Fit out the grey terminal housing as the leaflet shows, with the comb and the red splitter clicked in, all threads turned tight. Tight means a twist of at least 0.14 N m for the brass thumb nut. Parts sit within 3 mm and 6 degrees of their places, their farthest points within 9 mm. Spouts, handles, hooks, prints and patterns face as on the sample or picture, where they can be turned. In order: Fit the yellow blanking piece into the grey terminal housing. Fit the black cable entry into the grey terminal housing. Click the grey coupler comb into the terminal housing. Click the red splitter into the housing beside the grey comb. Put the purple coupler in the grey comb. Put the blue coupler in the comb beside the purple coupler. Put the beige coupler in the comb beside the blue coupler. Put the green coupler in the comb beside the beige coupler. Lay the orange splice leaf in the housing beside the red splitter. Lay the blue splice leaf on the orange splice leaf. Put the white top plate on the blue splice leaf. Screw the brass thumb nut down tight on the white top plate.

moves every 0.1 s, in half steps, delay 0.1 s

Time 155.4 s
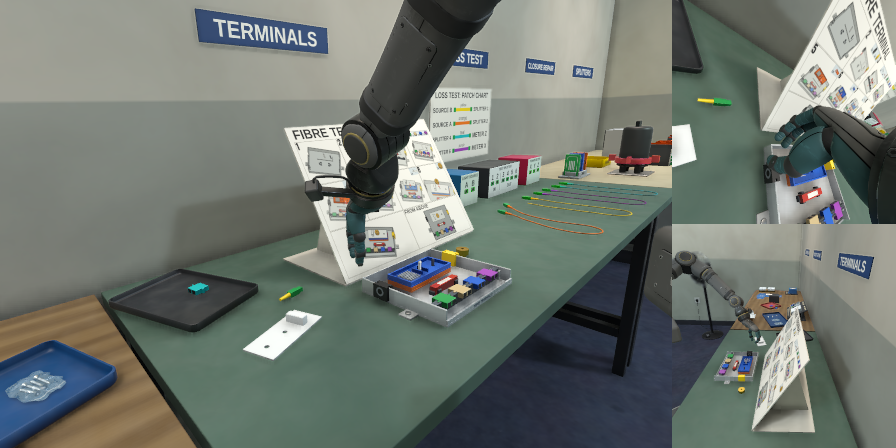C516 R503554396499600500499500600021t513523604i520557605m506557605e537463312

R422502452500550500500
R424504454500550500500
R425508452500550500500
R428514455500548500500
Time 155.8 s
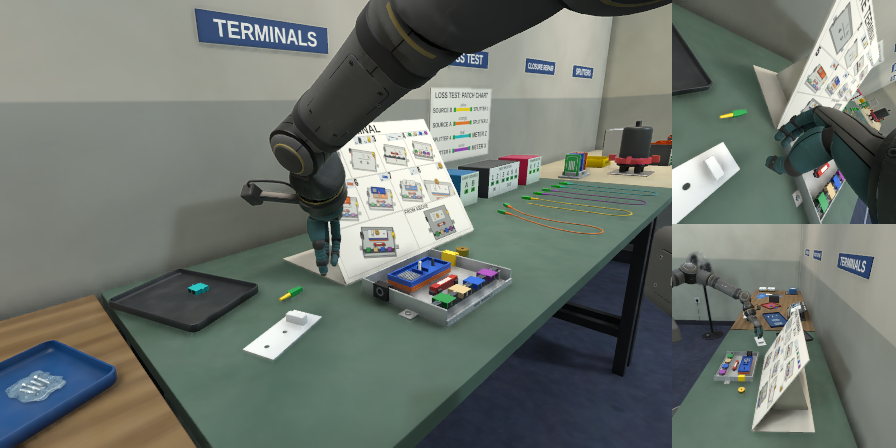C516 R491554389499600500526500597023t513522605i520558606m506558605e534477305

R440528463500542500500
R453542470500534500500
R472544482
R485540490
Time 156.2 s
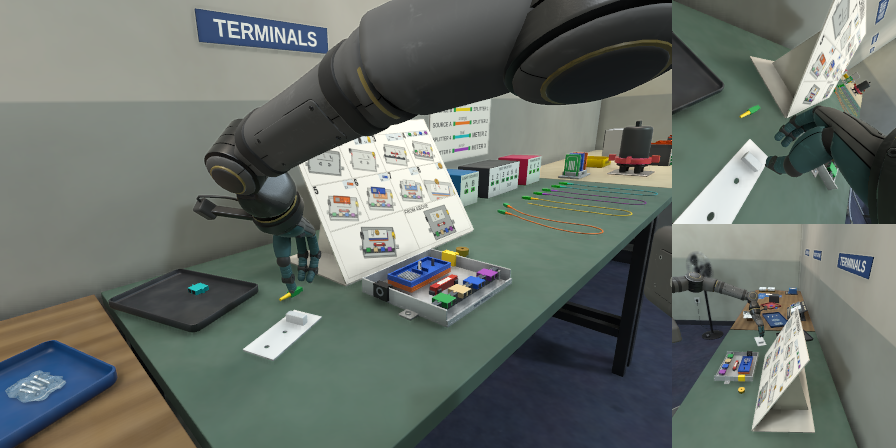C516 R482558383500600501547499588024t513521605i520558606m506558605e532488311

R496526496497504500500
R499514499
hold
hold
